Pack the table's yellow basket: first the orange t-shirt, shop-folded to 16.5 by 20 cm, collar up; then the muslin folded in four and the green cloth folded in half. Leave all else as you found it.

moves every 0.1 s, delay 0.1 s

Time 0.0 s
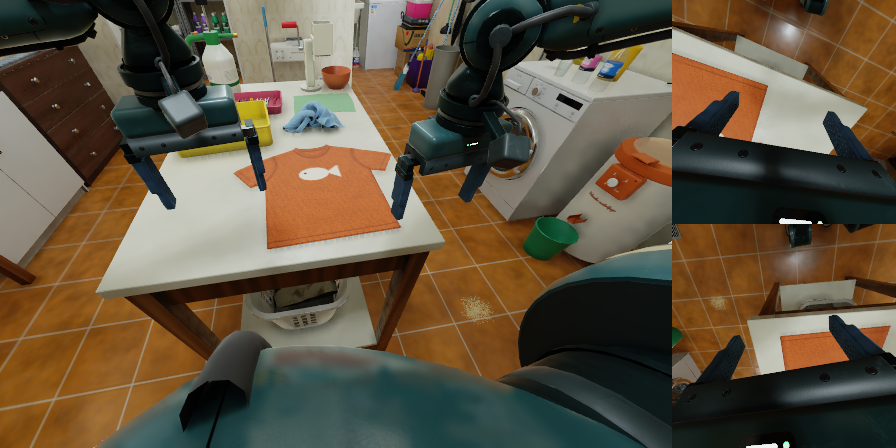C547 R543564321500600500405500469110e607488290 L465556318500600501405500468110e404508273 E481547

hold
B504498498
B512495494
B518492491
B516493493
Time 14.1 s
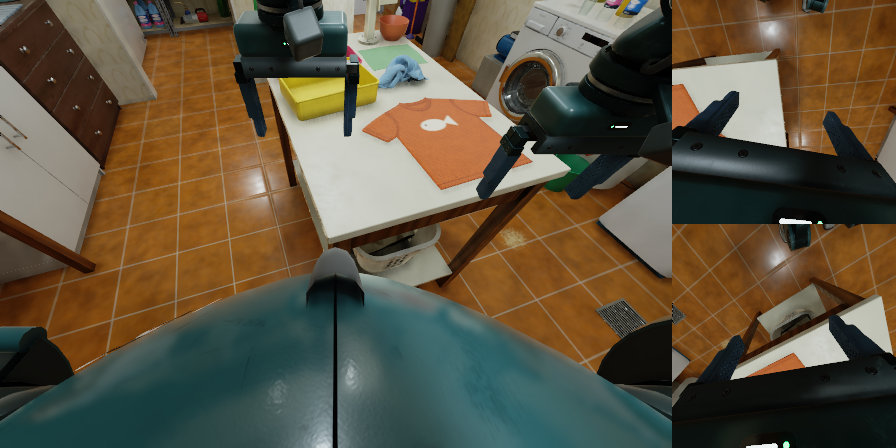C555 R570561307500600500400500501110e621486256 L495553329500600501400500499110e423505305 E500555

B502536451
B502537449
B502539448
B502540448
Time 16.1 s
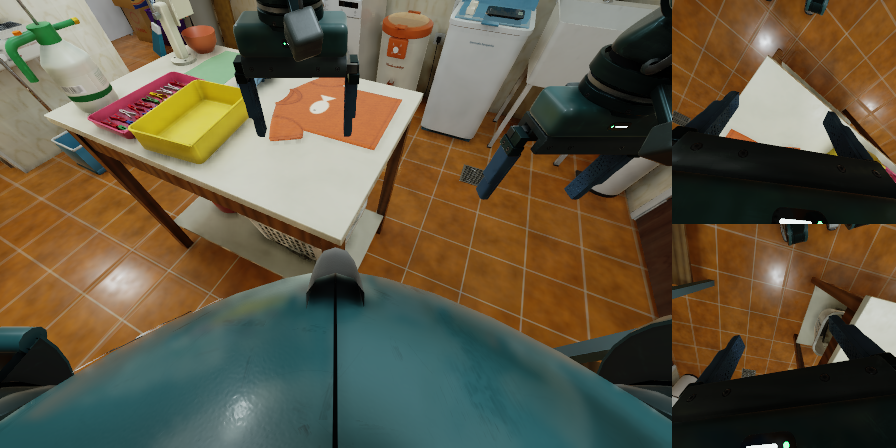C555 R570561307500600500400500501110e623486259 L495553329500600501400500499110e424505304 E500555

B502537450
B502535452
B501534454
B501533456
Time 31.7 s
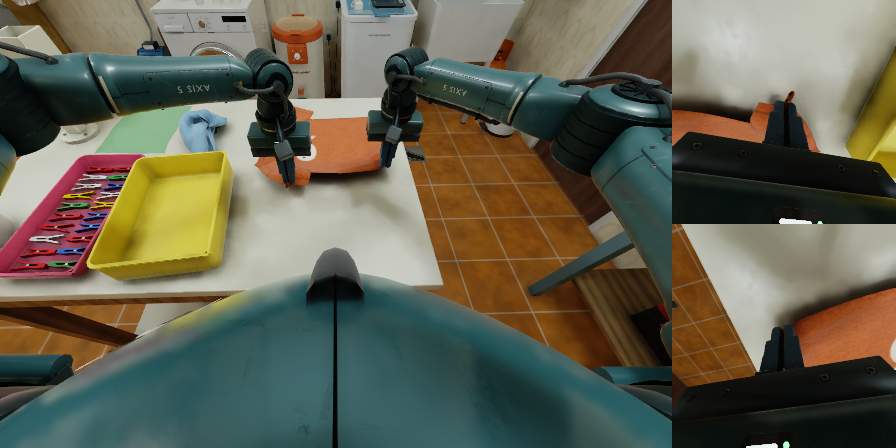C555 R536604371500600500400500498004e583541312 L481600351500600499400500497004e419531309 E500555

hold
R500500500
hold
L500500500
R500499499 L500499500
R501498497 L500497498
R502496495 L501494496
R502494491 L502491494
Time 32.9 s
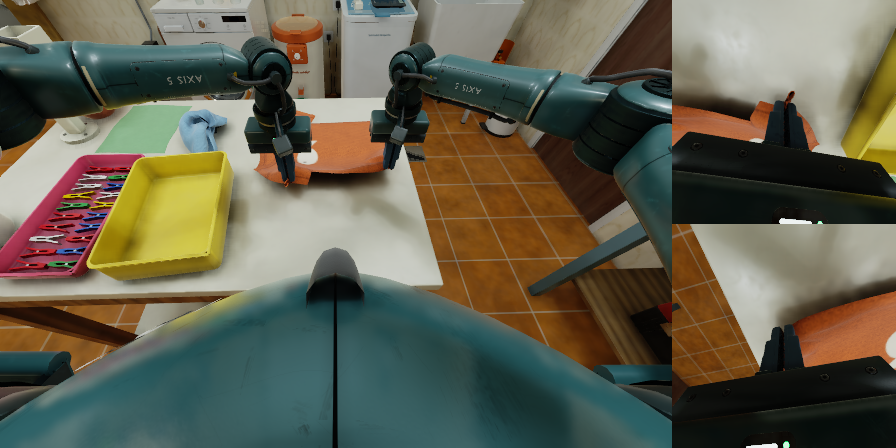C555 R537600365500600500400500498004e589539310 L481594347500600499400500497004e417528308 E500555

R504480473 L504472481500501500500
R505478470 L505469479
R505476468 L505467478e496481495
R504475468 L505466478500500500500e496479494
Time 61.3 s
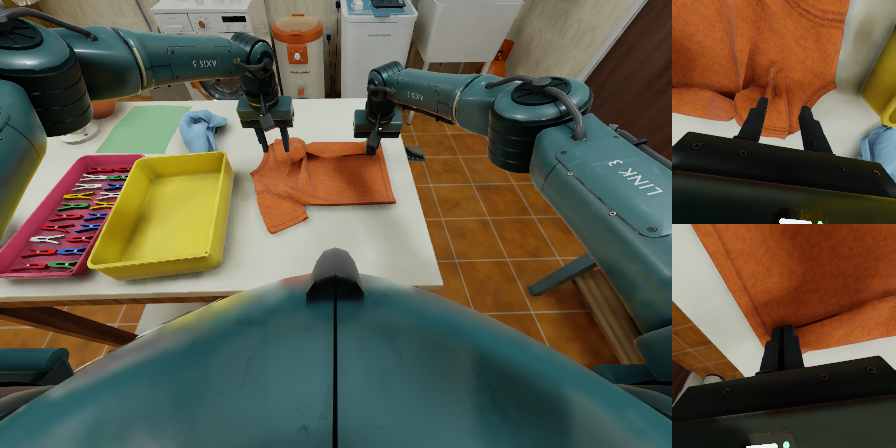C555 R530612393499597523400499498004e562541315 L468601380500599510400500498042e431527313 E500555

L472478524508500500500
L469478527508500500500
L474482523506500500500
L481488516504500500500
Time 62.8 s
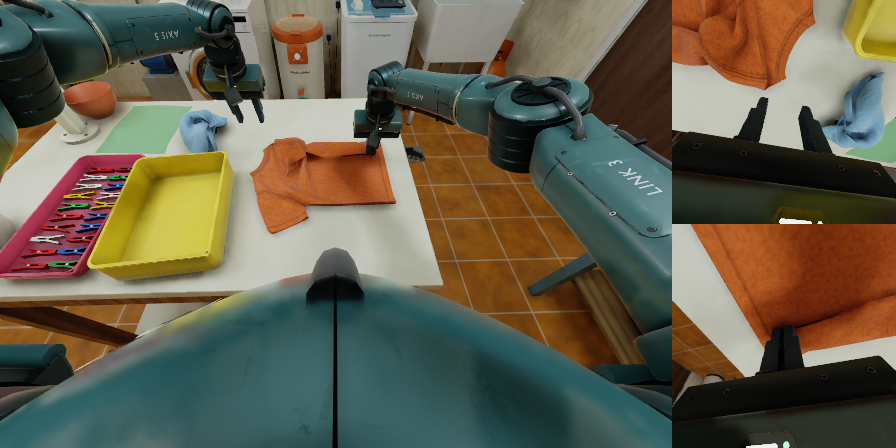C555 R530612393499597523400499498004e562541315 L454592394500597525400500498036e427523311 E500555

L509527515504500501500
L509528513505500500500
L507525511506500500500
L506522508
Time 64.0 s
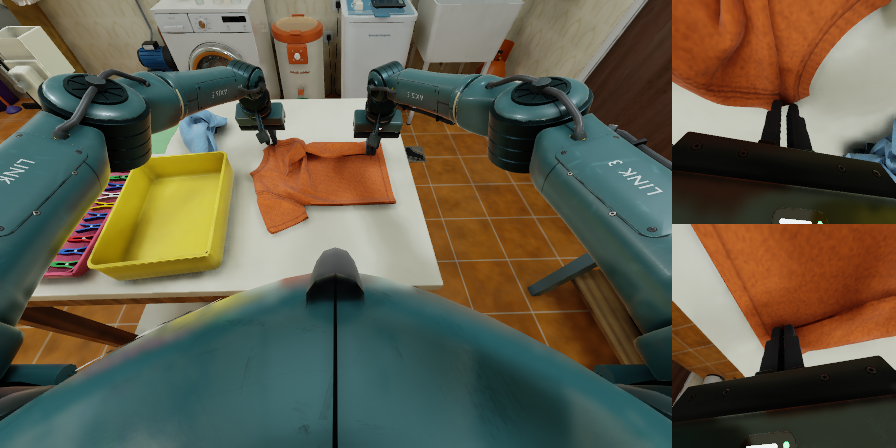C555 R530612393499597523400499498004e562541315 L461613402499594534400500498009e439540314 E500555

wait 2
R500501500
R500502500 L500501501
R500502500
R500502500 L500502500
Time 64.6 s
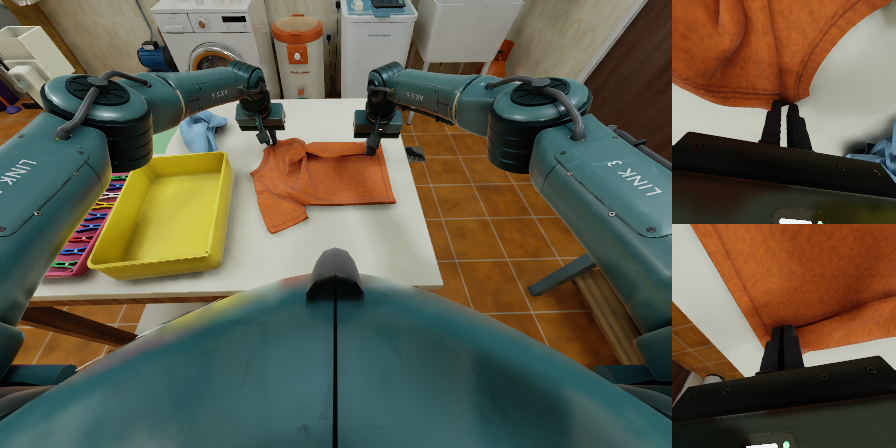C555 R530612393499597523400499498004e562541315 L461614402499594534400500498009e440541314 E500555

R500502500 L500501500
R500503500 L500502501
hold
R500502500 L500502501
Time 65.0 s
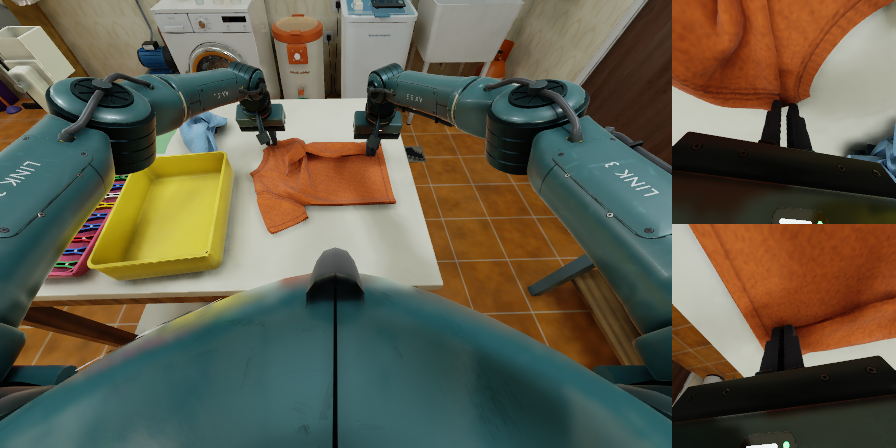C555 R530612393499597523400499498004e562542315 L461614402499594534400500498009e441541314 E500555

R500502501 L500502500
L500502500
R500502500
hold
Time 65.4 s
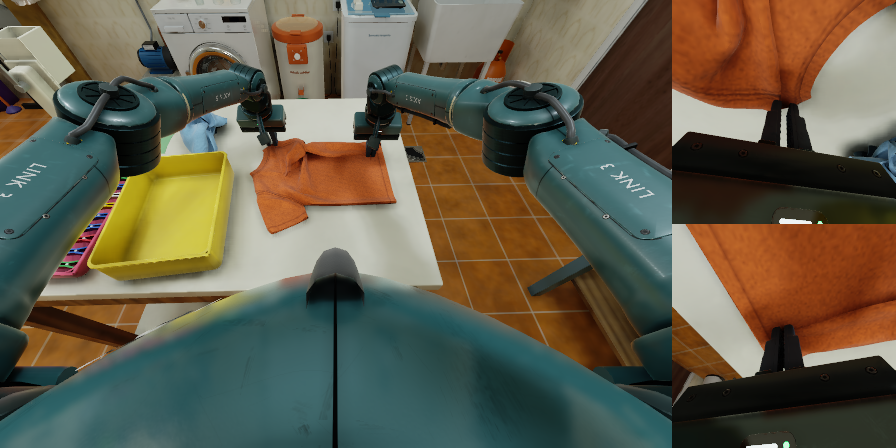C555 R530613394499597523400499498004e561543315 L461615403499594534400500498009e441542314 E500555

R500501500
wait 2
L497501500
L494502499
R500502500 L492502498
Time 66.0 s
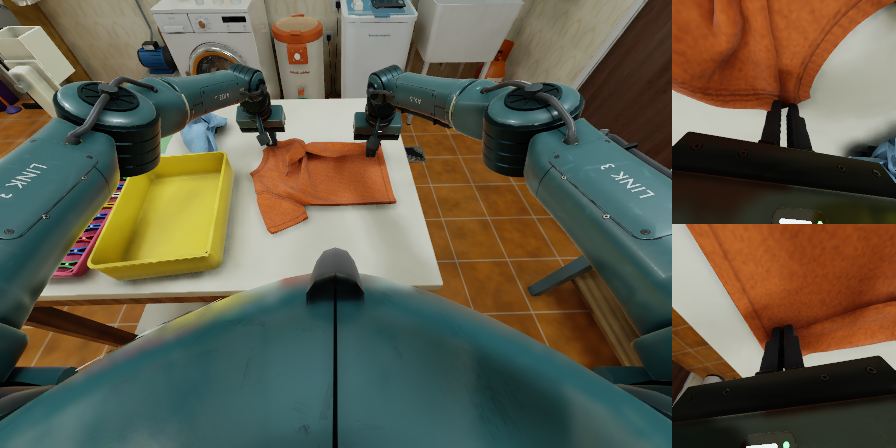C555 R530613394499597523400499498004e561542315 L460615403499594534400500498009e441542314 E500555

L493501498
L493501499
R500501500499500500500 L493502499
L493502499
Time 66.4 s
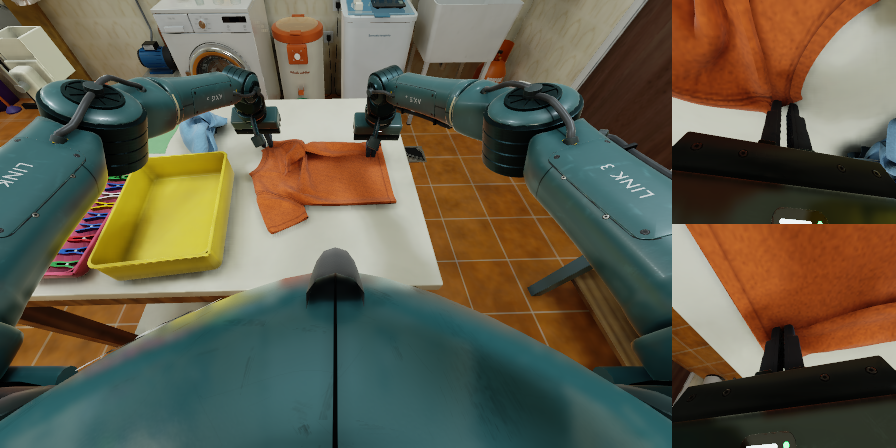C555 R530613394499597523400499498004e561543315 L457616402499594534400500498009e438541314 E500555

R500502500 L493502498
L492502498
L492502498
L493502499
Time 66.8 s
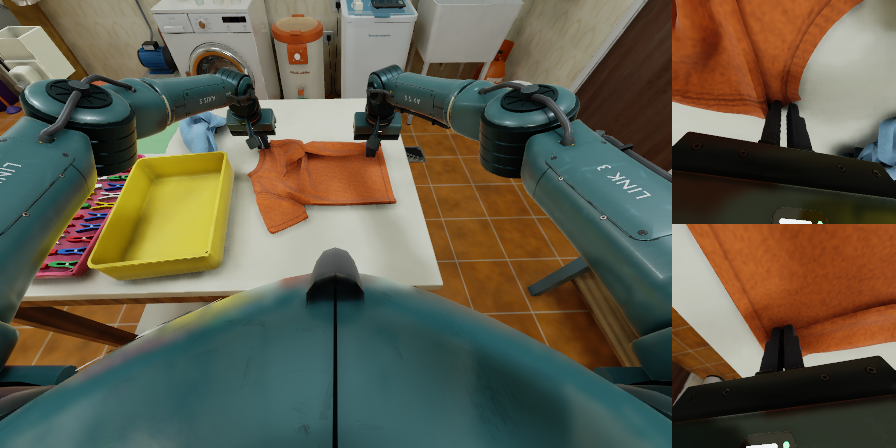C555 R530613394499597522400499498004e560543315 L454616401499594534400500498009e435541314 E500555

L493502498
L493503498
L493503498
L495503499
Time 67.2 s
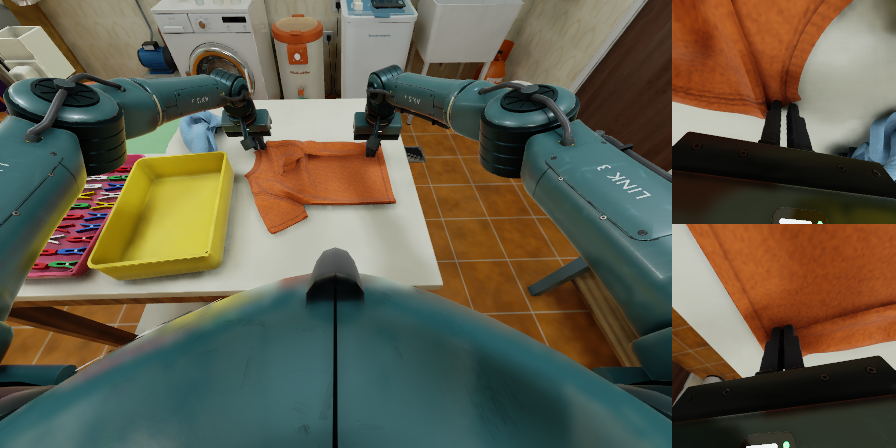C555 R530613394499597522400499498004e560543315 L451616401500594535400500498009e432540313 E500555

hold
hold
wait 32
L498503499
L496503498
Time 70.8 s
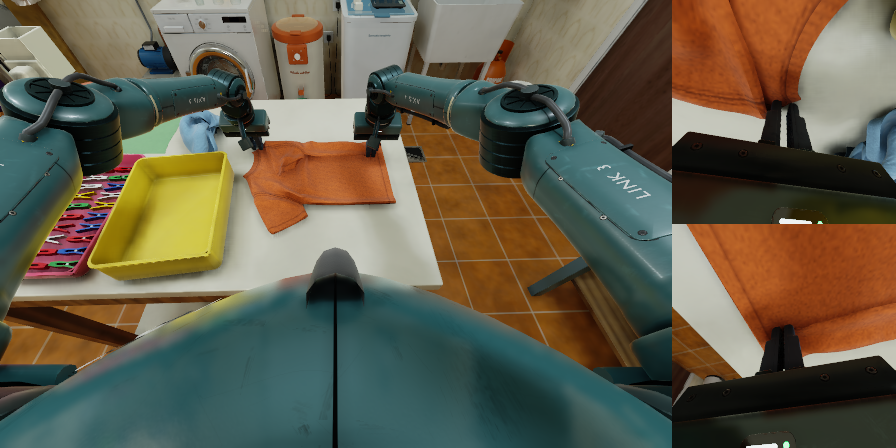C555 R530613394499597522400499498004e560543315 L450616400500594535400500498009e431540313 E500555

L494503498
L493503498
L493503498
L493503498
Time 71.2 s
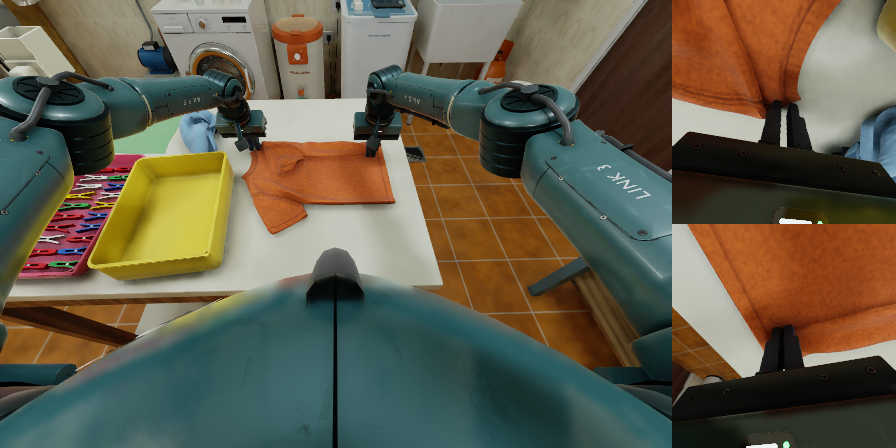C555 R530613394499597522400499498004e560543315 L448616400500594535400500498009e429540312 E500555

L495504499
hold
hold
hold
R503502500500500500535 L499500499
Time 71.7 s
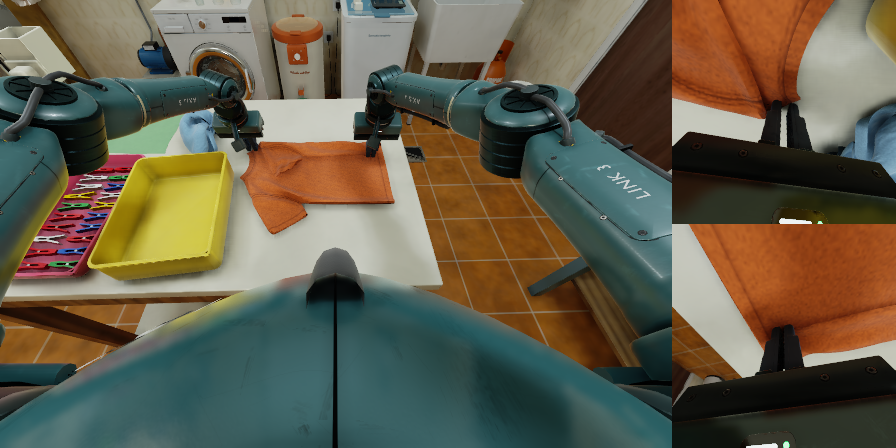C555 R530613394499597522400499498004e560543315 L447616399500594535400500498009e427540312 E500555

R506501500 L499495499
R509501501 L500489499
R509501501 L501483497
R507501500 L502480494
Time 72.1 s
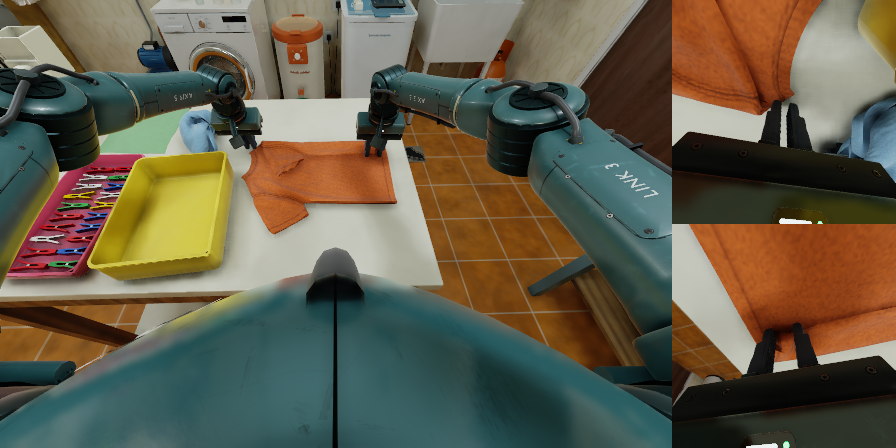C555 R532613394499597522400499498029e562542315 L447613399499594534400500498009e426538312 E500555

L503479492
L503486494
hold
hold
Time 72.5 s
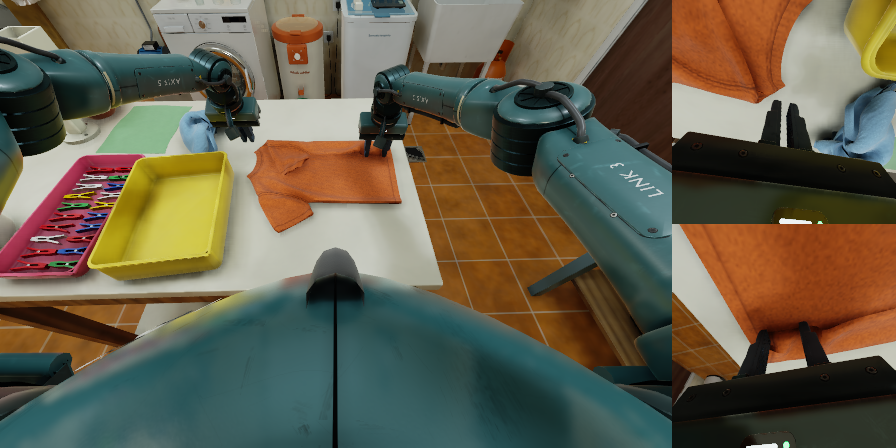C555 R533613394499597522400499498039e564542315 L447606396499594535400500498009e422531310 E500555

hold
hold
R500500500 L501498499499500500530
R500498500 L501494496498500500500
R500495500499500499500 L502488492497500500500
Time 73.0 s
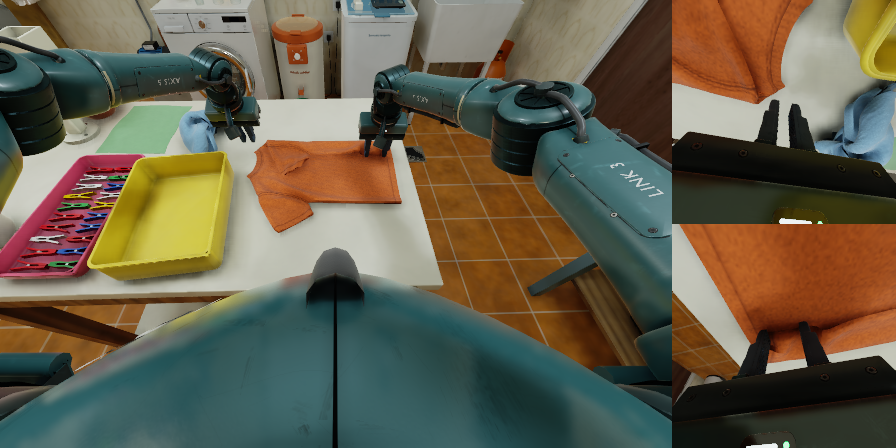C555 R533613394499597522400499498039e564542315 L448606396499594534400500498019e422531310 E500555

R501491499 L503485487496500500500
R499488498499500500500 L506482481494500500500
R500487496498500500500 L507480476493500500500
R500487495 L509481473492500499500
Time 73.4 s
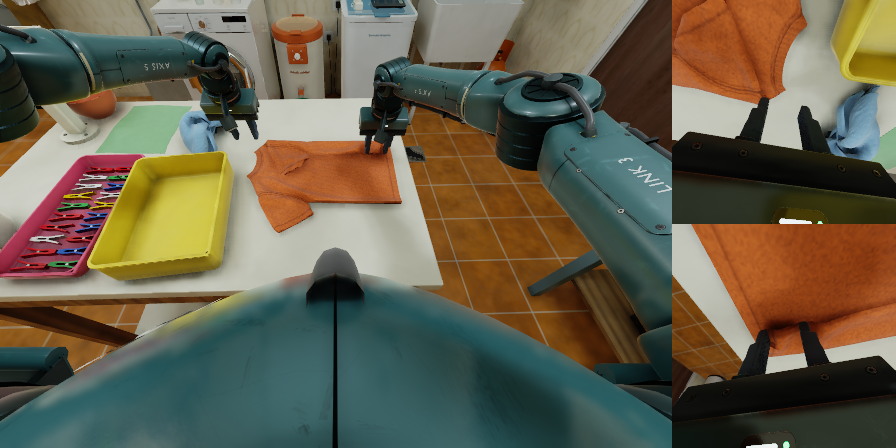C555 R533609393500598521400500498039e564540315 L449599390499596527400500498039e419526309 E500555

R500487493498500500500 L509484471492500499500
R500486492 L510489468492500500500
R500486491498500500500 L511493466492500500500
R501487486497500500500 L512497464493500500500e492487493
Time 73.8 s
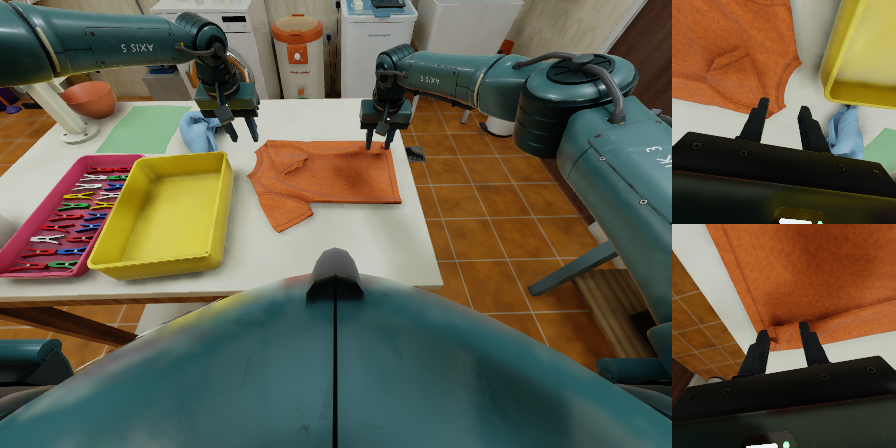C555 R533604390500598518400500498039e568536315 L453593377499599517400500498039e415520306 E500555

R501487480495500500500 L513500462494500500500
R501487470494500500500 L515501458495500500500
R501486461493500500500 L517501454495500499500
R502487452494500500500 L517500450495500500500
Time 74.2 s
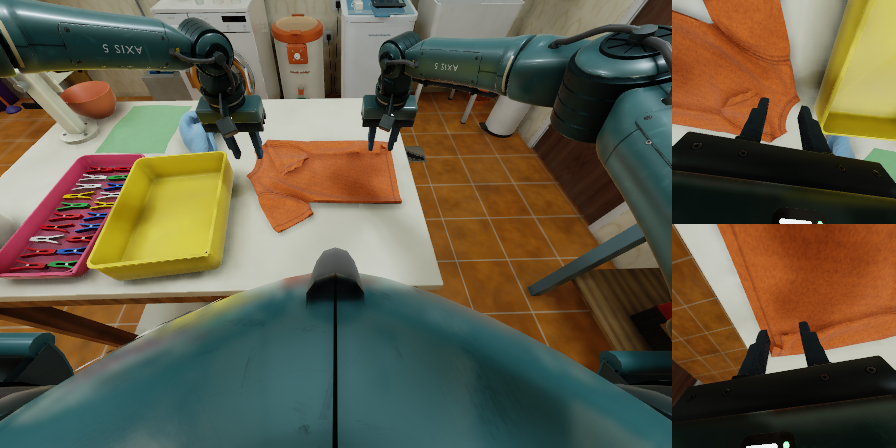C555 R534599379500599511400500498039e575530314 L459592360500600509400500498039e411515303 E500555

R502487448494500500500 L518500449494500500500
R502489449494499500500e528481489 L518500453495500500500e496491494
R501490455495499500500 L516501459496500500500e498491496
R501494465496500500500 L511501469497500500500
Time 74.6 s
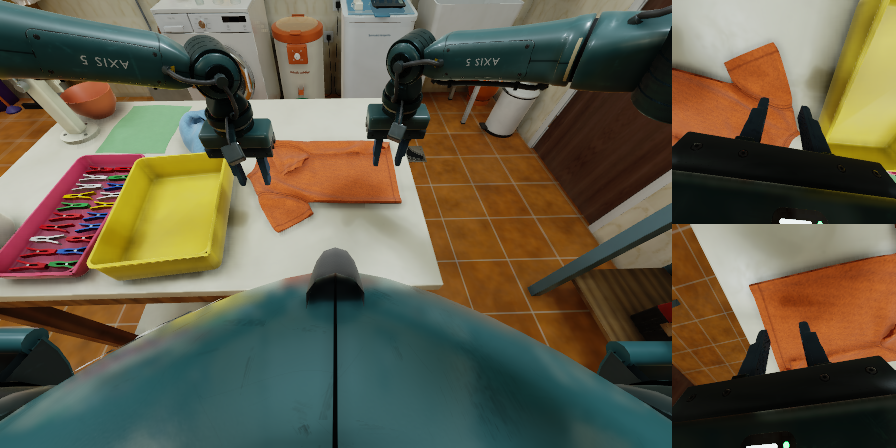C555 R535594359500600503400501498039e589522310 L466592340500600503400500498039e407512299 E500555

R501496476 L507500480
R500499488498500500500 L504500491
L502500497499500500500
hold
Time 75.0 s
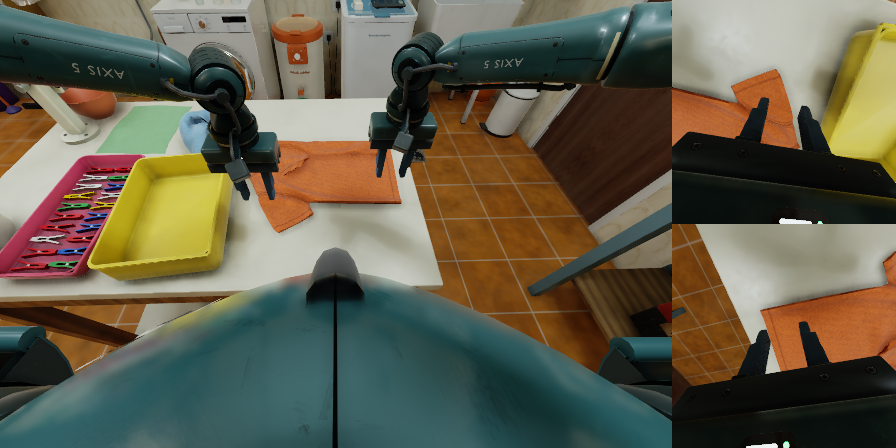C555 R535593350500600500400500498039e594519307 L469593333500600501400500498039e406510299 E500555

hold
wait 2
R501501500500500500491 L501502500500498500491
R501503500 L504504500500495500500
R502505499 L507507501500492500500
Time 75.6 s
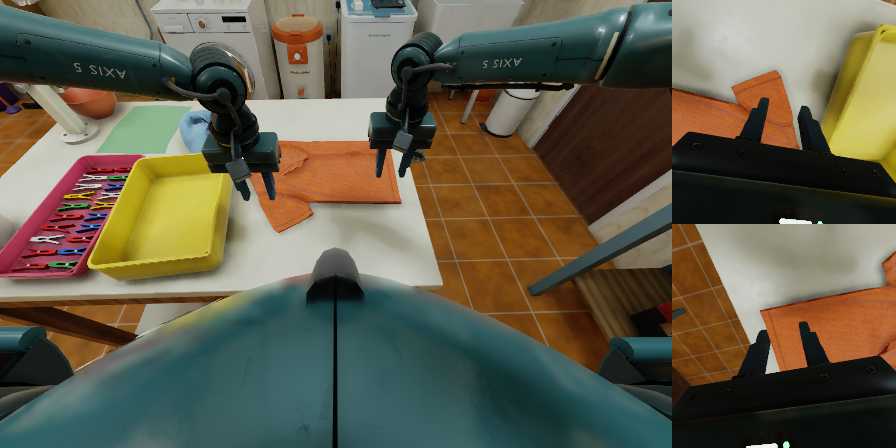C555 R535593350500600500400500498036e594519307 L469593333500600500400500497039e407510299 E500555

R503507499 L509510501500489500500
R504509499 L510513500500487500500
R504511499 L510514500500485500500
R503512499 L509514500500485500500
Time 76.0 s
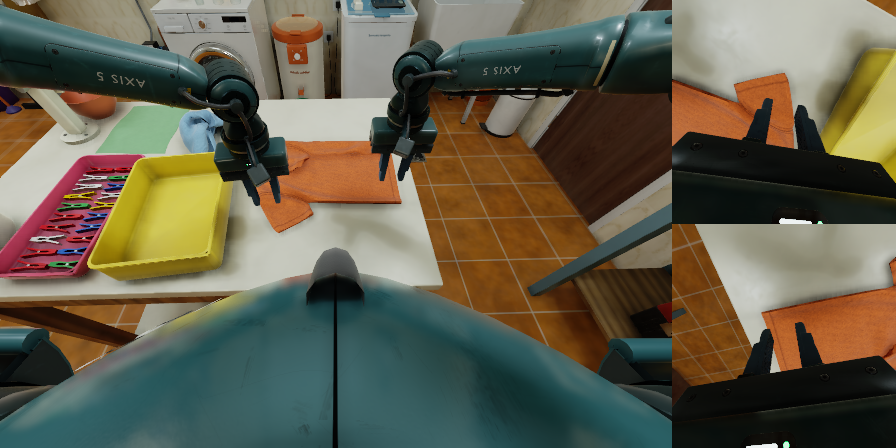C555 R536596350500600500400500498030e594520307 L472597333500600500402500482030e410512301 E500555

R503512500 L509514501500485500500
R503513500 L508515501500485500500
R503513500 L507515500500485499500e510505506
R502514500 L506516500500488499500e508504505
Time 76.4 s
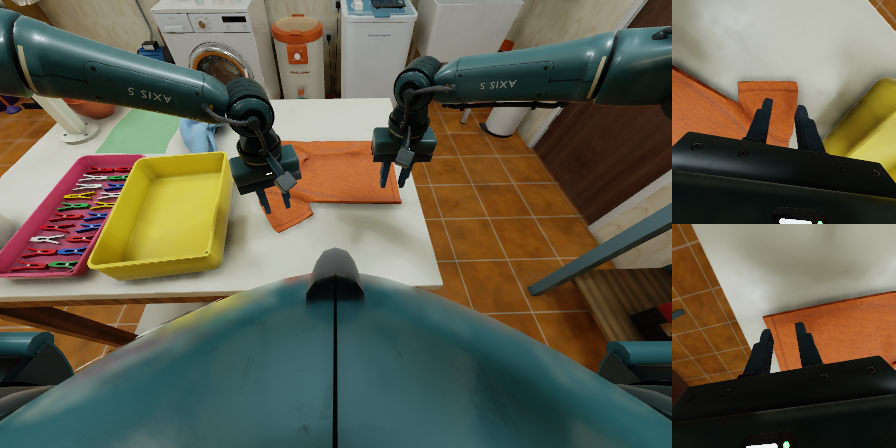C555 R538601350500600500400500498030e595523308 L476603333500600500408500461030e414514305 E500555

R501514500 L504515500500490500500
R501515499 L503515500500492500500
R501514499 L503514500500493500500
R501511500 L502511500500495500500
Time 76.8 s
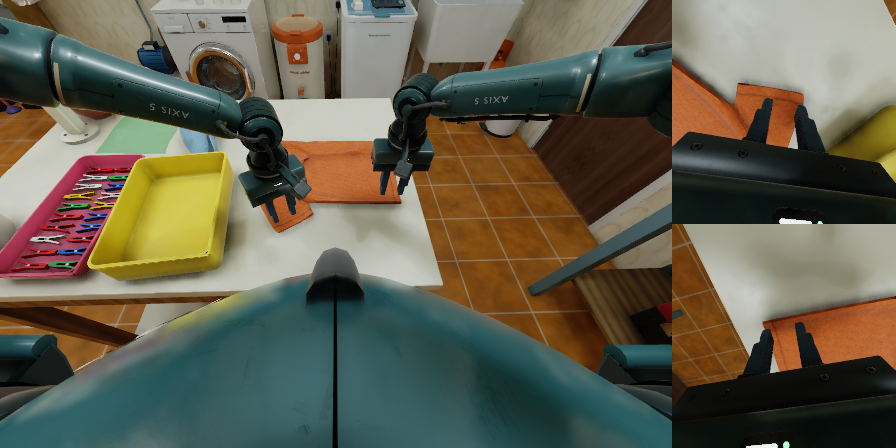C555 R538606350500600500400500498030e595526308 L478609333500600500415500448030e417517307 E500555

R500508500 L501508500500497500500
R500504500
hold
hold
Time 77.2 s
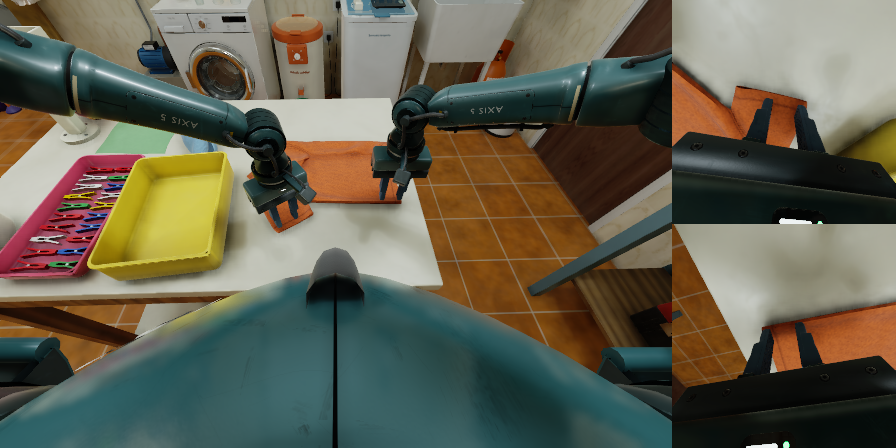C555 R539610349500600500400500498030e594528308 L479613333501600499418500443030e419519308 E500555

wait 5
R500504501 L500503501
R500511502 L500509501
R500514501 L500511500
R500510500 L500508500
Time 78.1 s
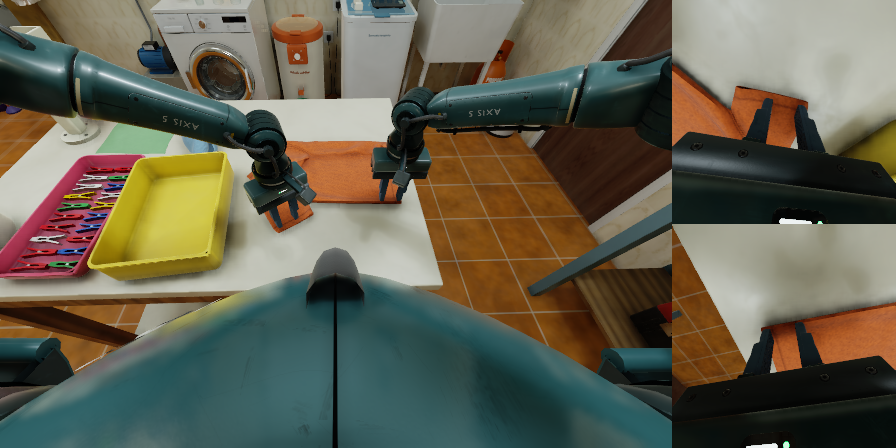C555 R539612350500600500400500498030e594529309 L479614333501600500418500443030e419520308 E500555

R499505500 L500504499
L500503500
R500502500 L500503500
R500502500
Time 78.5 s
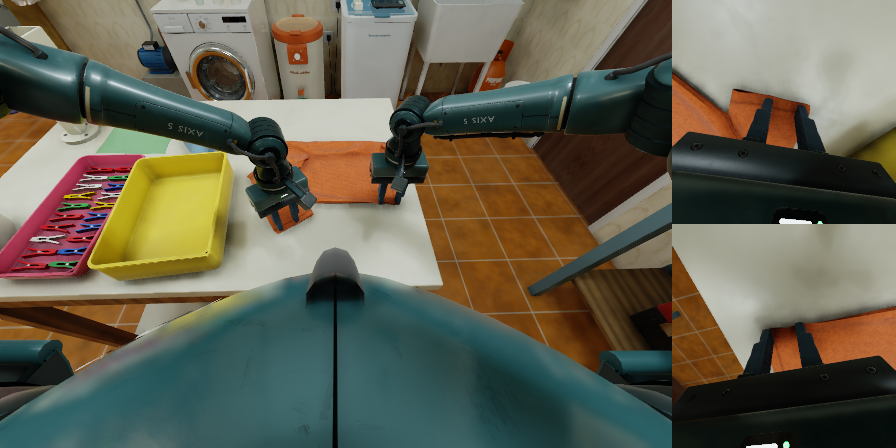C555 R538615350500600500400500498030e593530309 L479617333501600500418500443030e419521308 E500555

hold
R500503500
L500503500
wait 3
R500504500
hold
hold
R499503500499500501490 L500502500500500500490
R496503500499500501490 L500503500500500500490
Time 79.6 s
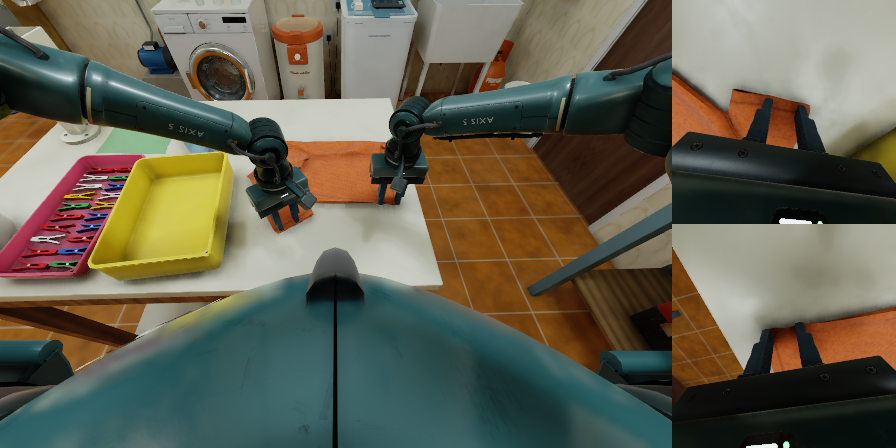C555 R538615350501600501400501498030e593531309 L479617333501600500418500443030e419521309 E500555

R494503500500500501490 L500503500500500500490
R494503499500500500490 L499503500500499500490
R496503499500500500491 L499503500500500500492
R498503500499500500495 L499503500500500500495
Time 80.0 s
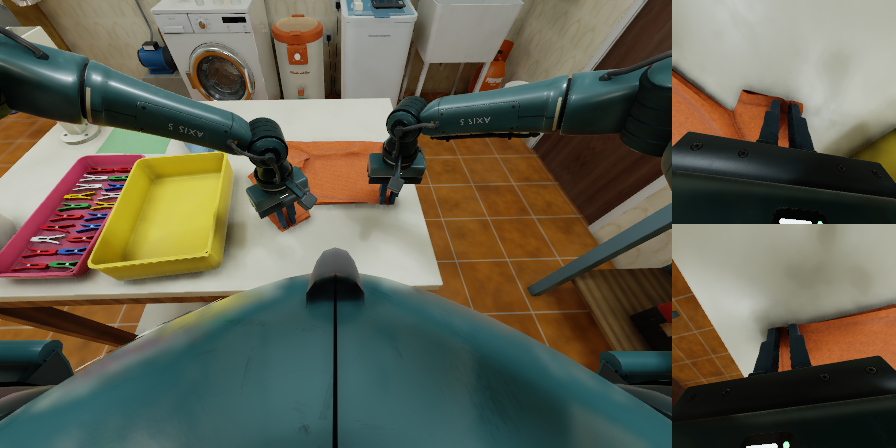C555 R537615350500600501400500498011e592531310 L479617333501600500418501443011e419521309 E500555

hold
R500504500
hold
R500503500
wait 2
R501502499 L500502499499500501500
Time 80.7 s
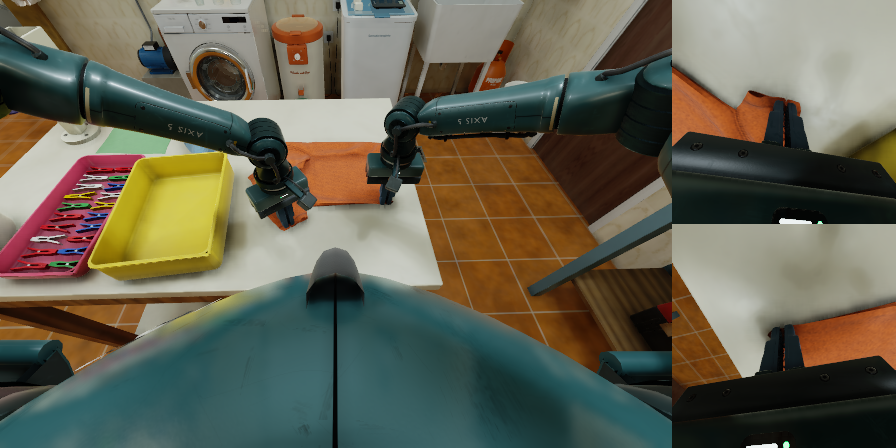C555 R536615350500600500400500498004e592531310 L479617333501600501418501443004e419521309 E500555

R501501498 L500501497
R502500496 L501500495
R503498494500501500500 L502498493
R504497491 L502497490
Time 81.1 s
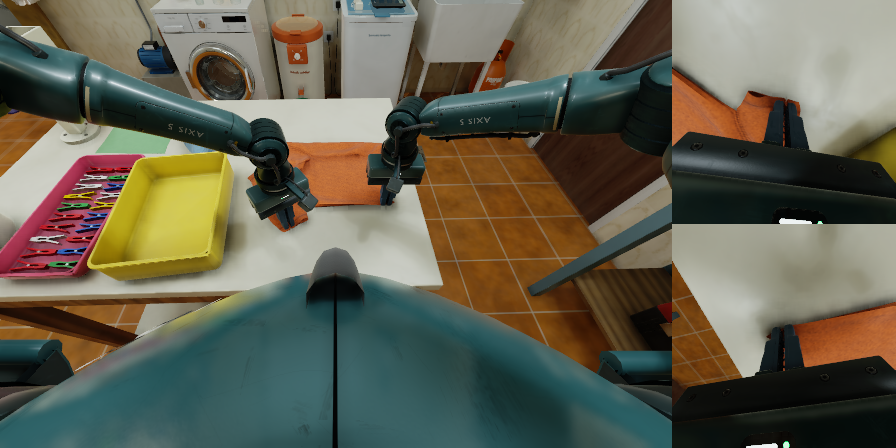C555 R537615349500600500400500498004e592531309 L479616332500600500418500443004e420521308 E500555

R504497489 L503497488
R503497487500500501500 L503498487499500501500
R503498486 L503499486
R503499486 L503499485
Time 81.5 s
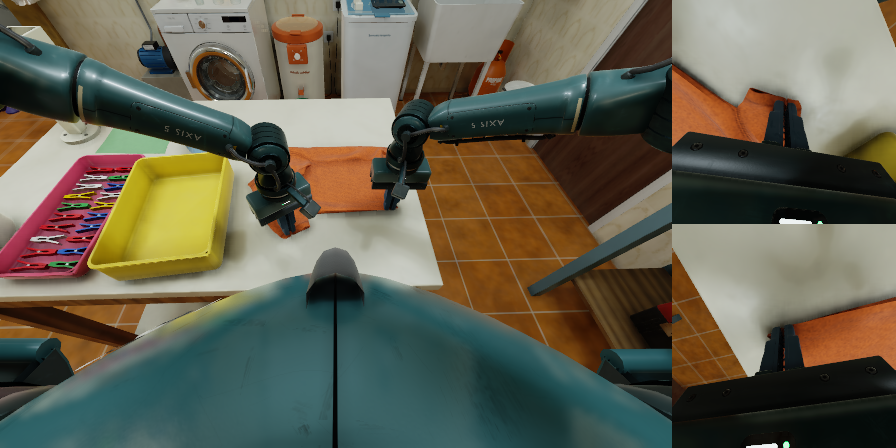C555 R538614345500600500400500499004e596529308 L480615327500600499418499443004e420519308 E500555

R503500485 L503500485
R503500484 L502500485
R503500484 L503500484
R503500484 L503499483
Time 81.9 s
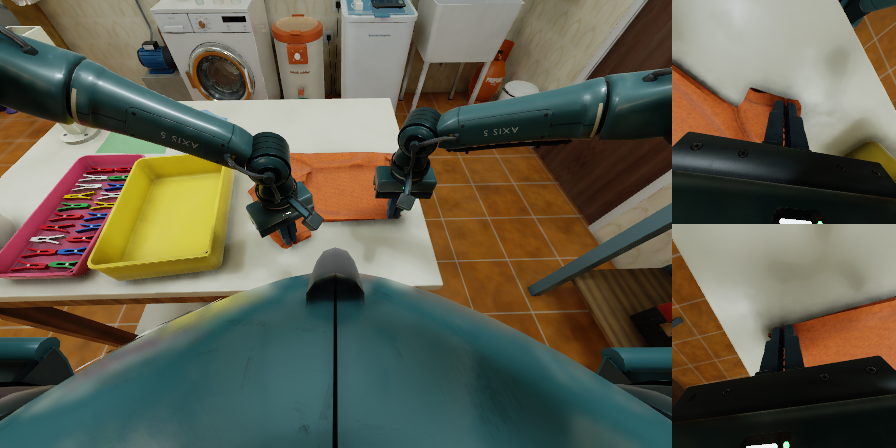C555 R539614337499600500400499499004e600528306 L482615320499600499418499443004e420518308 E500555

R503500483 L503500483
R503500482 L502500482
R502499482 L502500482
R502500481 L503500481
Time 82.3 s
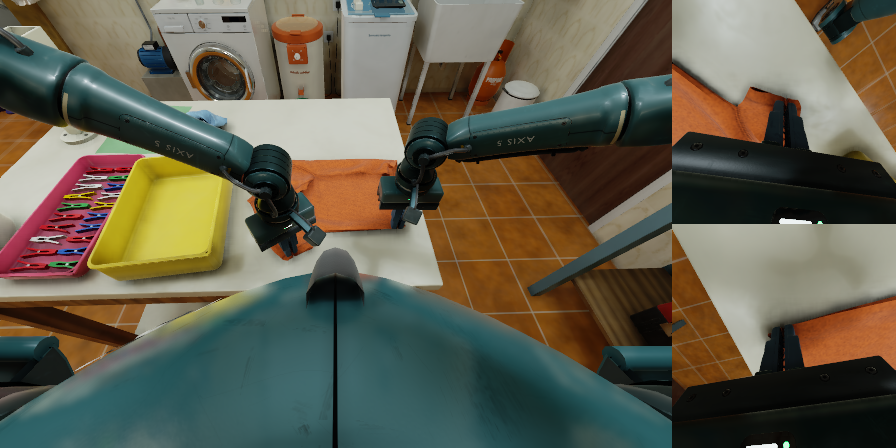C555 R540614330499600500400499499004e603527304 L483615313499600499418499443004e420518308 E500555

R503500481e505495496 L503500481e505496501
R502500483 L502500483
R502499486 L501500486
R501500490 L501500490
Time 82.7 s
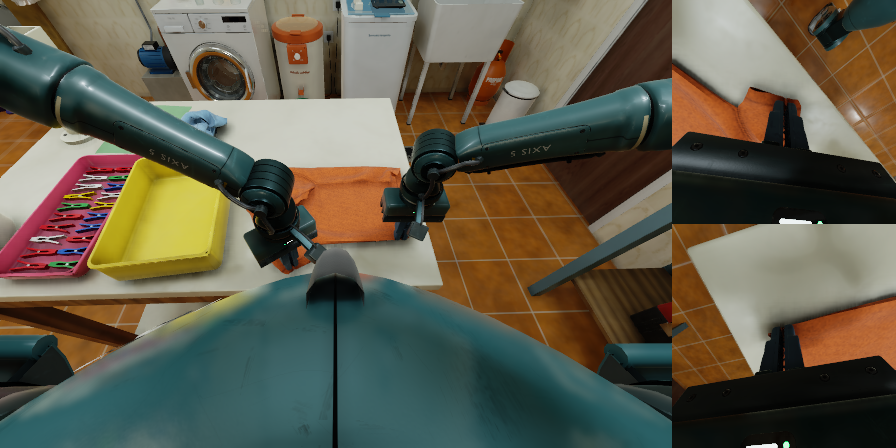C555 R541614323499600500400499499004e605526302 L484615306500600499418499443004e421516308 E500555

R501501493 L501500493
hold
hold
R500500500
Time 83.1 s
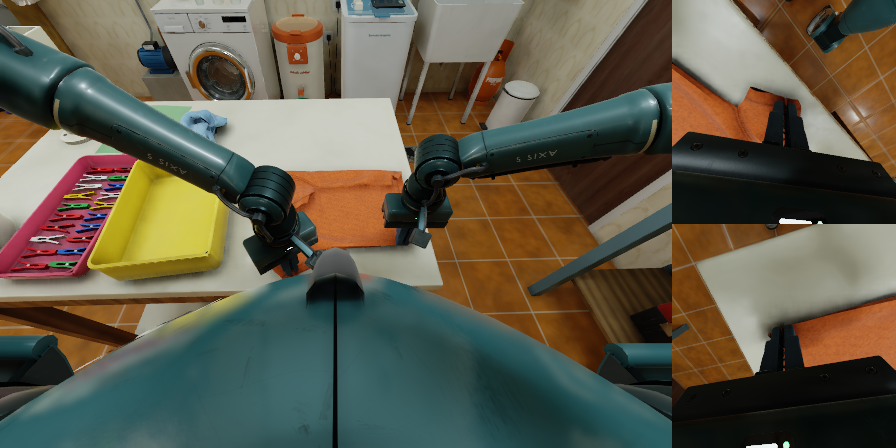C555 R542614320499600500400499499004e607526301 L484615303500600499418499443004e422516308 E500555

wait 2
R500498501 L500498500
R500497501 L500494501500501500500
R500495502499500500500 L500489503500503500500
R500493502 L500485504499504500500
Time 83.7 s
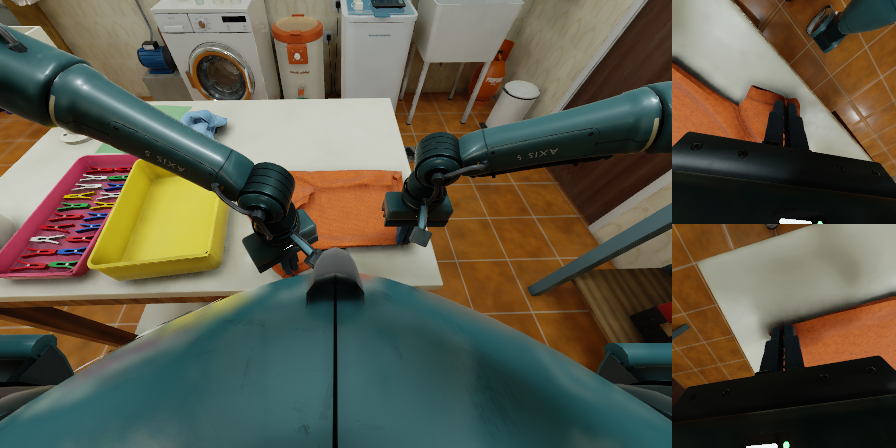C555 R542613321499600500400499499004e607525301 L484613304500600499418499443004e422516308 E500555

R500491504498500499500 L500481506499506500500
R500489505498499499500 L500478509499507499500
R500488507497499500500 L500476513498508499500
R500488508497500500500 L500475517498509499500
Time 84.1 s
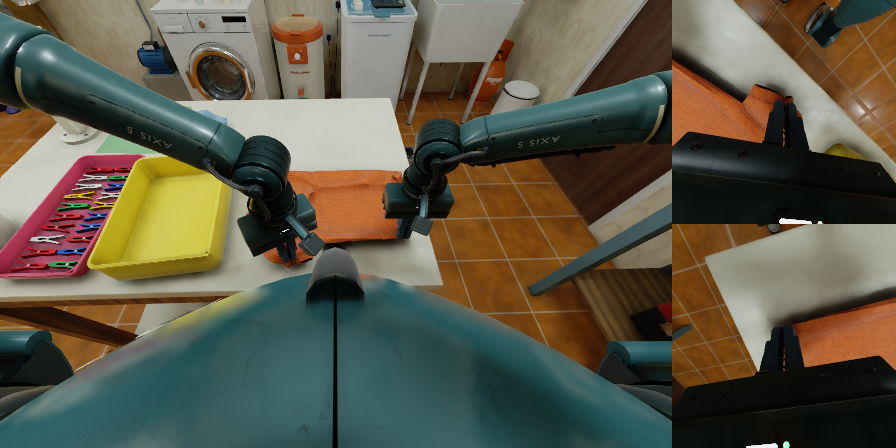C555 R542609322500600497400500498004e606524301 L484605307500600498413499451004e419512306 E500555

R500490510496500499500 L500478519497510499500
R500492511496500499500 L500481522497512499500e498495497
R500493512495500500500 L500484527497513499500
R500494513495500500500 L500486530496514499500
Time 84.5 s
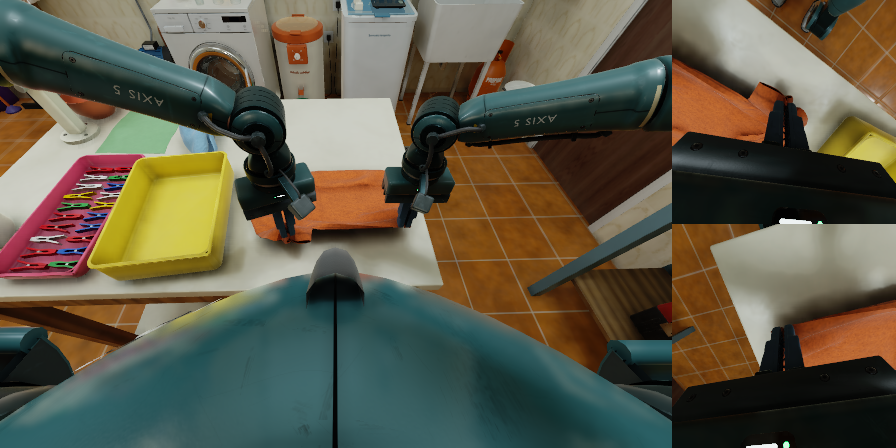C555 R542605326501600491400501498004e605523302 L484596315500600494406498465004e416509304 E500555

R500495515494500500500 L500489533496515498500
R499496515494500500500 L499491535496515498500
R500498515494500500500 L499495535497515498500
R500500514494500500500 L499499533497514498500
